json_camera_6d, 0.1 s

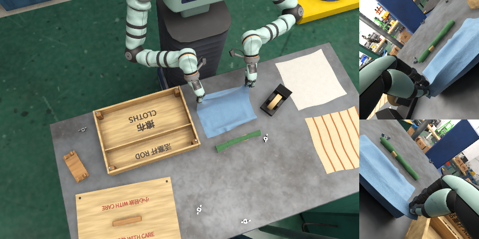R 89 -96 1228, 5 42 90, 39 83 -41, 0, tips 12 35 105, 18 40 105, 3 42 105. L 312 -164 1253, 2 43 90, -22 -88 42, 0, tips 12 -32 106, 19 -44 106, 3 -43 106. Base. Camera 2091, 1 -31 -95
{"right": {"position": [0.089, -0.096, 1.228], "rotation": [0.921, -0.369, 0.124, 0.386, 0.827, -0.409], "gripper": 0.000, "thumb": [0.012, 0.035, 0.105], "index": [0.018, 0.040, 0.105], "middle": [0.003, 0.042, 0.105]}, "left": {"position": [0.312, -0.164, 1.253], "rotation": [-0.975, 0.209, -0.078, -0.222, -0.879, 0.422], "gripper": 0.000, "thumb": [0.012, -0.032, 0.106], "index": [0.019, -0.044, 0.106], "middle": [0.003, -0.043, 0.106]}, "base": [0.000, 0.000, 0.000]}

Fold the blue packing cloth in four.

{"right": {"position": [0.085, -0.102, 1.242], "rotation": [0.921, -0.369, 0.122, 0.387, 0.839, -0.383], "gripper": 0.000, "thumb": [0.014, 0.047, 0.101], "index": [0.017, 0.034, 0.102], "middle": [0.003, 0.038, 0.103]}, "left": {"position": [0.309, -0.171, 1.266], "rotation": [-0.975, 0.208, -0.083, -0.223, -0.887, 0.404], "gripper": 0.000, "thumb": [0.014, -0.047, 0.101], "index": [0.017, -0.034, 0.102], "middle": [0.004, -0.036, 0.104]}, "base": [0.000, 0.000, -0.001]}
